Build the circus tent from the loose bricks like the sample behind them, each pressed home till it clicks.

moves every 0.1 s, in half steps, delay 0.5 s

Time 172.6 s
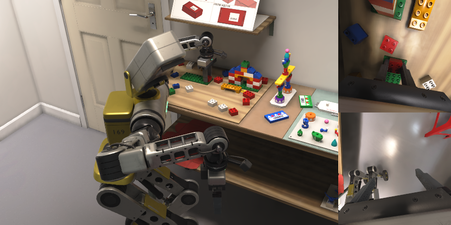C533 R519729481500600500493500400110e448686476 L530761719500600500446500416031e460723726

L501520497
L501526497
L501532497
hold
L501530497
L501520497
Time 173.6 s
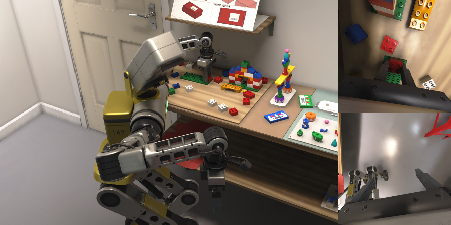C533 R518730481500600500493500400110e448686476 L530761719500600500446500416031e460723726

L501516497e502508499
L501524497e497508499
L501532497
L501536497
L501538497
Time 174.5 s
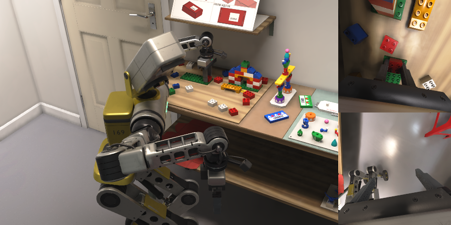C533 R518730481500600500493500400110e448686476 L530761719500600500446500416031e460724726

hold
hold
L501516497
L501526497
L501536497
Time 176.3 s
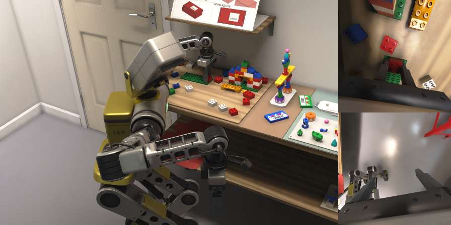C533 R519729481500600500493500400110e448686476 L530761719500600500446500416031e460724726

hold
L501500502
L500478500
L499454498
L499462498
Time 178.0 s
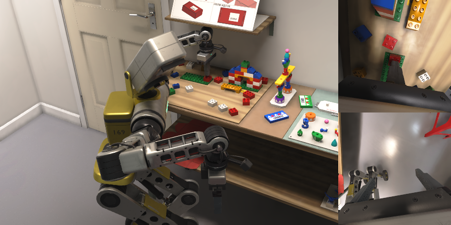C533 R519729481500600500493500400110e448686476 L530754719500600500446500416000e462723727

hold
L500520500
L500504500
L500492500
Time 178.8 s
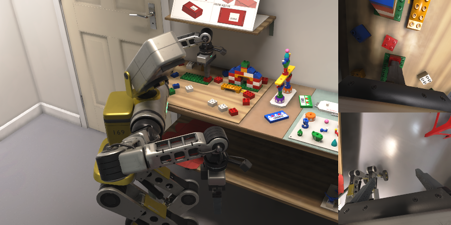C533 R519730481500600500493500400110e448686476 L530757719500600500446500416000e461723726

L497500502500500500540
L491504508500500500540
L489508509500500500540
L493506504500500500540
hold
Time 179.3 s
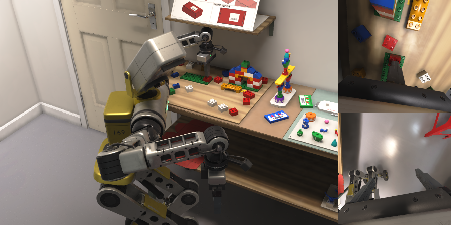C533 R519729481500600500493500400110e448686476 L530755719500600500446500416000e462722726

hold
hold
hold
L500516500
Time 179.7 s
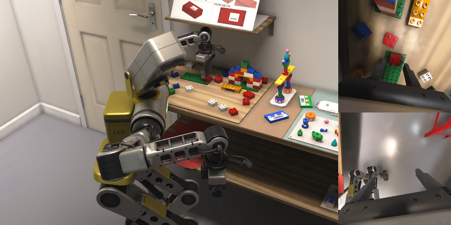C533 R519729481500600500493500400110e448686476 L528756720500600500446500416062e459723726

L500532500
L500534500
L500526500
L500516500
L500508500
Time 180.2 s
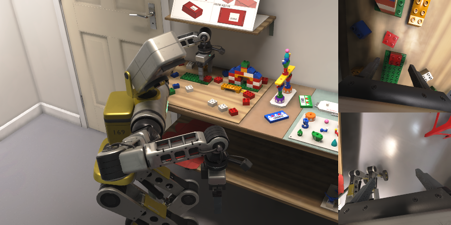C533 R519729481500600500493500400110e448686476 L528758720500600500446500416079e459723726

hold
hold
L500500500500500500460
L500500500500500500460
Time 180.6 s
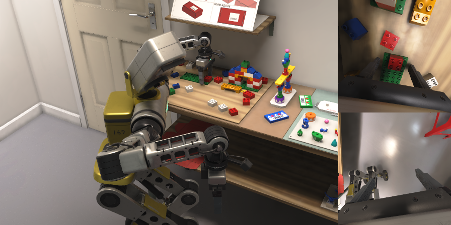C533 R519729481500600500493500400110e448686476 L528763720499600500446499416079e458723726

L500500500500500500460
L500500500500500500490
L500496500500500500490
L500480500500500500490
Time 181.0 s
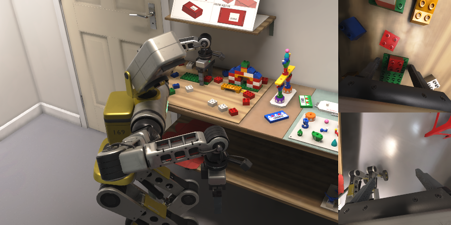C533 R519729481500600500493500400110e448686476 L528764720500600500446500416079e458723726

L502464499
L505462490
L509468476
L520482452
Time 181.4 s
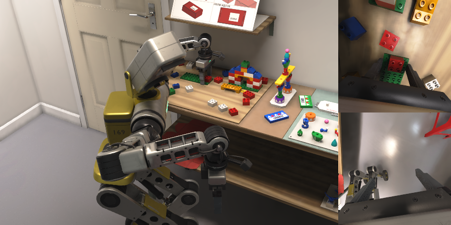C533 R519729481500600500493500400110e448686476 L528763720500600500446499416063e457723726

L530494430
L535500415
L536502410
L538502409
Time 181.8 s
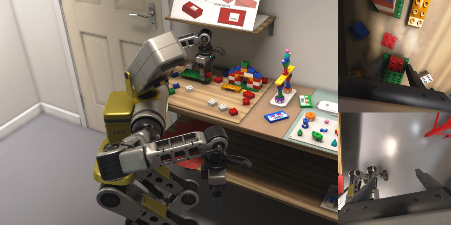C533 R519729481500600500493500400110e448686476 L529755716500600500446500416063e461722726

L539500410
L537500411
L536504414
L529512428e561486484
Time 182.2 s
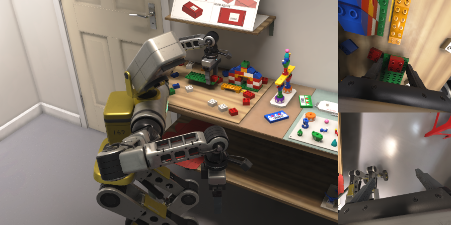C533 R519729481500600500493500400110e448686476 L537755697500600500446500416063e472719727

L520518448e543486485
L513520471e524496492
L508524486
L503526493
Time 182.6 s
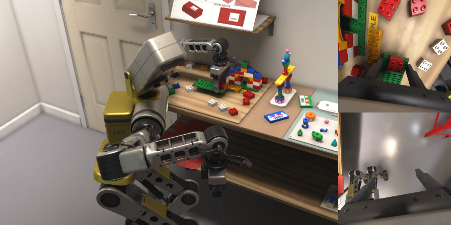C533 R519729481500600500493500400110e448686476 L544756680499600500446500416063e490716725

L501524497
hold
L498504501
hold
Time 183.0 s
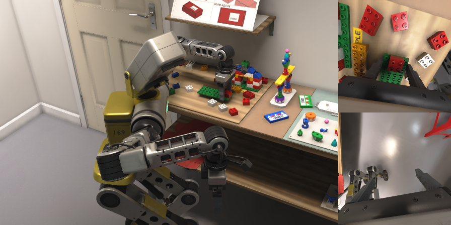C533 R519729481500600500493500400110e448686476 L548761672500600500446500416063e496715722

L500500500
L500500500500500500515
hold
hold
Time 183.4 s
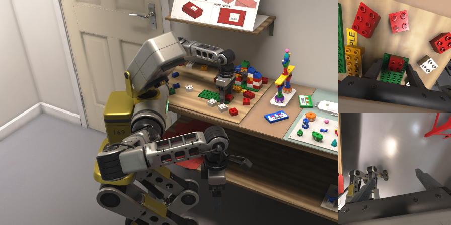C533 R519729481500600500493500400110e448686476 L547764672500600500446500416063e496715722

hold
L500496500500498500500
L497480499500494500500
L493466497500486500500
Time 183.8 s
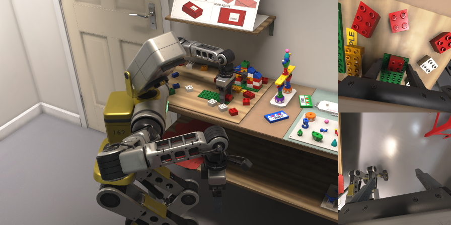C533 R519729481500600500493500400110e448686476 L547764672500600500446500416078e496716722

L489466493500470500500
L480474491500456500468
L477486489500444500500
L473494486500438500500
L473498486500436500500
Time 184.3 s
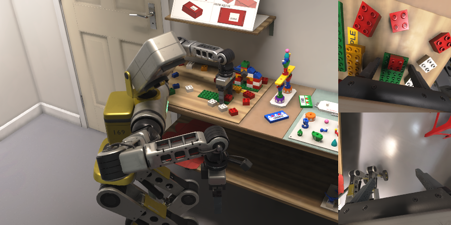C533 R519729481500600500493500400110e448686476 L547761672500600500449500414078e496715722

L471498487500436500500
L471498487500436500500
L473496486500436500500
L474496488500438500500
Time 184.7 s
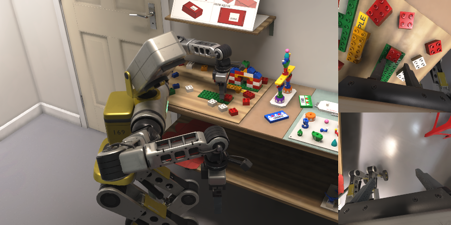C533 R519729481500600500493500400110e448686476 L543756670500600500482500402046e495714723

L475498490498444501500
L480498491498456501500
L487498494501470502500
L493500497501486502500
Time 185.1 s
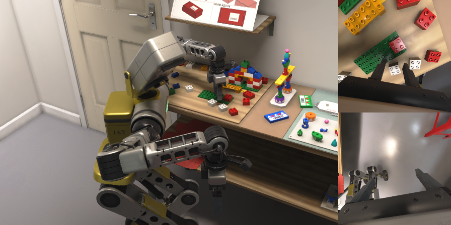C533 R519729481500600500493500400110e448686476 L535755666501600500536500407046e493715723

hold
hold
L500500500500500500500
hold
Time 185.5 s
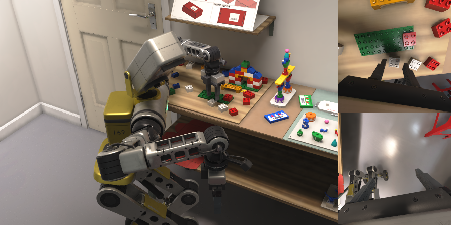C533 R519729481500600500493500400110e448686476 L531755665501600500564499423046e492715724

hold
L500516500
L500532500
L500534500500498500500
L500526500
L500516500
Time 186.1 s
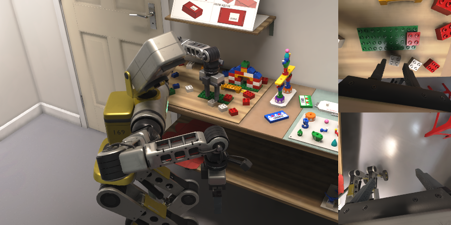C533 R519729481500600500493500400110e448686476 L531755664500600500566500425046e492715724

L500508500500500500460
L500502500500500500460
L500500500500500500460
L500500500500500500490
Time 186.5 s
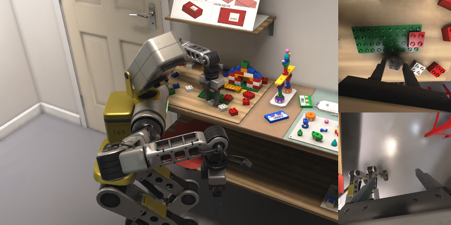C533 R519729481500600500493500400110e448686476 L531762664500600500567500426046e492716724

L502498499500502500490
L503486501500504500490
L502476503500510500500
L505478509500522500500e494492501
